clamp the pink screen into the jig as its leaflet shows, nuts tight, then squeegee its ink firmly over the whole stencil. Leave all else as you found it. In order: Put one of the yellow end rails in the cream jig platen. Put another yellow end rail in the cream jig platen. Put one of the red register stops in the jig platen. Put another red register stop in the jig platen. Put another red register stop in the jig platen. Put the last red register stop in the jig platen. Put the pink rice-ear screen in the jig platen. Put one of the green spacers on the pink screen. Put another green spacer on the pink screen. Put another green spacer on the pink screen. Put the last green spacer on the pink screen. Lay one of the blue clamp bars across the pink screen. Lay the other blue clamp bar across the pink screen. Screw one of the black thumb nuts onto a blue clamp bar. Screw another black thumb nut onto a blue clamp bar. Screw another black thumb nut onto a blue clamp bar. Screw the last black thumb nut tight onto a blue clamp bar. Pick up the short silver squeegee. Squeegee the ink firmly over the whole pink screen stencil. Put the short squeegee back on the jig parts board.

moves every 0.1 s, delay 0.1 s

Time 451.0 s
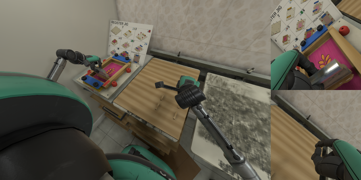C551 R552595326517594530548466581000t533578595i529610622m505540564r490538558l478538555e580594225 L430596381500598517447515416005t515472623i523453625m506452622r490457556l478458551e399576278 E533544

L495513491
L495513491496500502500
L495513491
L495513491
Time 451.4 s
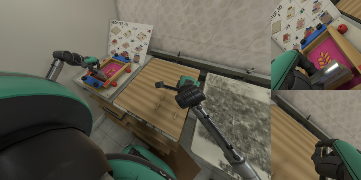C551 R552595326517594530548466581000t533578595i529610622m505540564r490538558l478538555e580594225 L428596378500598517447515416005t515472623i523453625m506452622r490457556l478458551e399577275 E533544

hold
hold
L500513498
hold
L500511498
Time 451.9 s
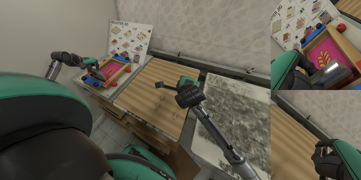C551 R552595326517594530548466581000t533578595i529610622m505540564r490538558l478538555e580594225 L427596376500598517447515417005t515472623i523453625m506452622r490457556l478458551e399578273 E533544

L500500498
L501487499497500501500
L503470502500500500500
L509457503502501500500
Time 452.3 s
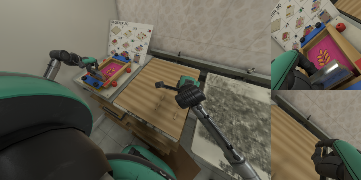C551 R552595326518594529548466581000t533578595i529610622m505540564r490538558l478538555e580594225 L427594375499599515447512416004t515472623i523453625m506453623r490457556l478458551e399577273 E533544

L523457501503503499500
L538464501504506497500
L553479501505509495500
L562492501505511494500
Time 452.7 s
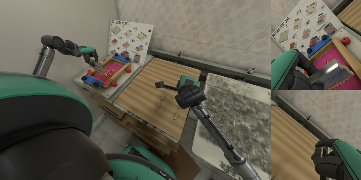C551 R552595325518594530548466581000t533578595i529610622m505540564r490538558l478538555e580593224 L435578375503598520444518419004t515472623i523453625m506453623r490457556l478458551e398573279 E533544

L567500501505512494500e505505504
L569502502505512493500
L569502503505512493500
L570501503505512492500
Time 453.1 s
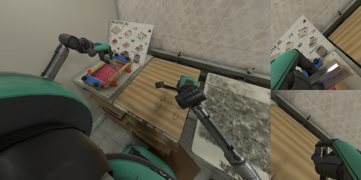C551 R552595325518594530548466581000t533578595i529610622m505540564r490538558l478538555e580594224 L460576375514596525434528430004t515472623i523453625m506453623r490457556l478458551e399572285 E533544

L571501502505513492500
L572501502504513491500
L573501503504513491500e517508517
L572501503504512491500e522514517
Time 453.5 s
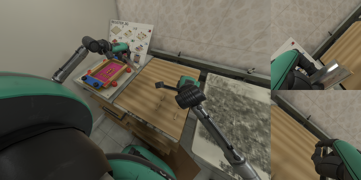C551 R552595325518594529548466581000t533578595i529610622m505540564r490538558l478538555e580594224 L487576375528592527426539445004t515472623i523453625m506453623r490457556l478458551e403569295 E533544

L572501503504512490500
L571501502503512490500
L570501502503512490500
L568502502502512491500
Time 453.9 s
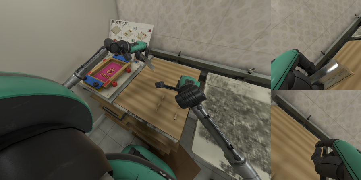C551 R552595325518594529548466581000t533578595i529610622m505540564r490538558l478538555e580593224 L514575375542587526423550459004t515472623i523453625m506453623r490457556l478458551e417573306 E533544

L565506502502512491500
L560511502502510491500t505467486i495515492m498513491
L543521502501507493500
L525529502
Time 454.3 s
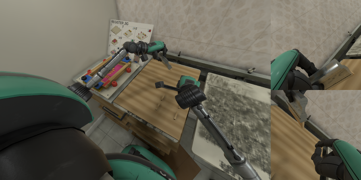C551 R552595325518594529548466581000t533578595i529610622m505540564r490538558l478538555e580593224 L539577374555581520424559474004t515472623i523453625m506453623r490457556l478458551e436580312 E533544

L511532502500501498500
L505530501
L502528501
L502527501
